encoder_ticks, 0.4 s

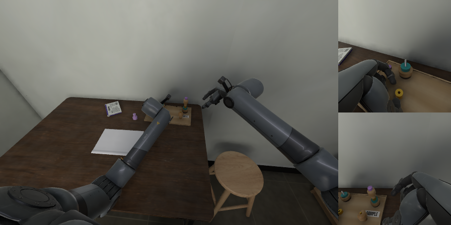R joints 59 31 -49 84 55 -54 69, 699 52 142, -9 62 -78, 100 3 -8, 31, tips 17 13 124, 26 79 125, 6 44 75, -13 40 67. L joints 19 13 -8 92 -10 -75 86, 670 287 15, 41 -29 -87, -47 -88 7, 16, tips 17 -24 108, 26 -69 109, 6 -44 75, -13 -40 67. Torso joints 540. Base. Head 21 41. Camera 129 30 552, 70 26 -66, 35 -94 0
2718,2398,1495,3003,2671,1428,2831,31,17,13,124,26,79,125,6,44,75,-13,40,67,2265,2198,1959,3098,1929,1197,3032,16,17,-24,108,26,-69,109,6,-44,75,-13,-40,67,540,0,0,2048,2283,2518

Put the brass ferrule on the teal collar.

2718,2397,1495,3001,2672,1429,2830,32,17,13,124,26,79,125,6,43,75,-13,40,66,2271,2192,1951,3065,1920,1221,3045,15,17,-24,108,26,-68,109,6,-44,74,-13,-40,66,539,0,0,2048,2284,2517
